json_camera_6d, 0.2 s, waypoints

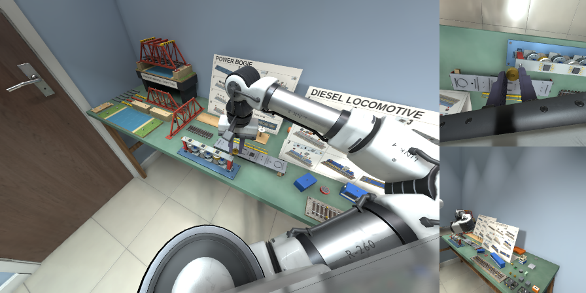R 54 9 502, 1 68 73, -99 -12 12, 21. Base. Camera 513, 0 -68 -73
{"arm": {"position": [0.054, 0.009, 0.502], "rotation": [-0.172, 0.721, -0.671, -0.985, -0.121, 0.122], "gripper": 0.021}, "base": [0.000, 0.000, 0.000]}

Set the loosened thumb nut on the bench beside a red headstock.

{"arm": {"position": [0.067, 0.014, 0.496], "rotation": [-0.711, 0.514, -0.480, -0.703, -0.515, 0.490], "gripper": 0.016}, "base": [0.000, 0.000, 0.000]}
